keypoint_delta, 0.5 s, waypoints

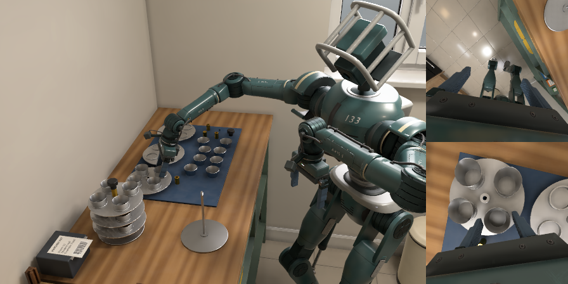R -242 968 1432, -33 94 -7, -25 -2 97, 64. L 246 786 1017, 0 100 0, -46 0 89, 110. Base. Camera 1021, -2 51 86, 100 4 0

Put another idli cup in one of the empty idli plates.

R507477502
